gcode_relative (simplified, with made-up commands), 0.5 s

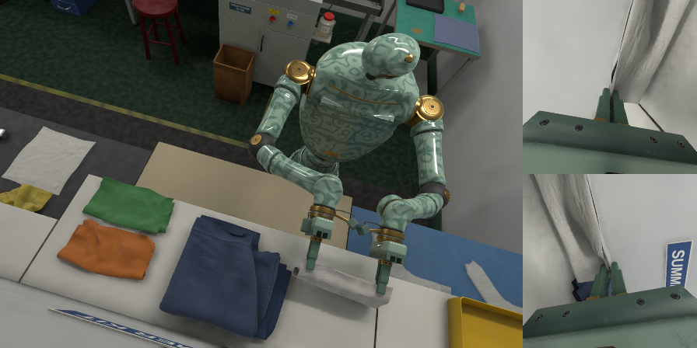R 718 -74 438, 97 0 -26, 26 0 97, 7. L 725 117 434, 96 -1 -27, -27 1 -96, 3. Base. Camera 897 -239 1198, -46 -3 -89, -26 96 10

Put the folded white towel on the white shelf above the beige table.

T1 G91 G1 X-2.4 Y-0.3 Z-24.0 A0.3 B2.6 C0.0 S6.1
T2 G91 G1 X-3.0 Y0.7 Z-23.7 A0.0 B2.6 C0.0 S0.0
